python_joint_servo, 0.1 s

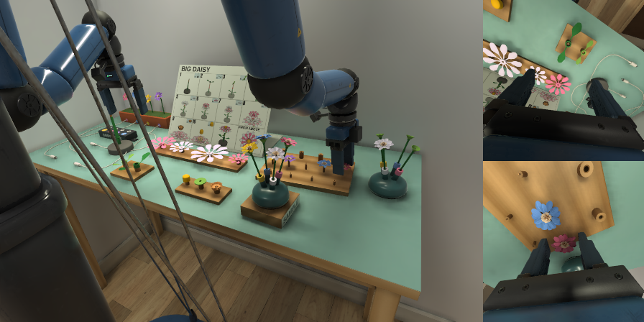R joints 7 16 65 -7 -82 97, 516 -298 46, -3 -12 -99, 97 -23 0, 50. L joints 17 -16 131 0 -110 0, 330 292 211, 10 3 -99, -29 96 0, 94. Torso joints 825. Base. Camera -201 -403 455, 75 45 -48, 48 -87 -7
right.servo_j([0.124, 0.287, 1.135, -0.126, -1.437, 1.700])
right.gripper.move(0.050)
left.servo_j([0.297, -0.279, 2.292, -0.001, -1.911, 0.001])
left.gripper.move(0.094)
torso.move(0.825)
base.move(0.000, 0.000, 0.000)

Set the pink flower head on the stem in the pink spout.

right.servo_j([0.124, 0.284, 1.131, -0.126, -1.430, 1.701])
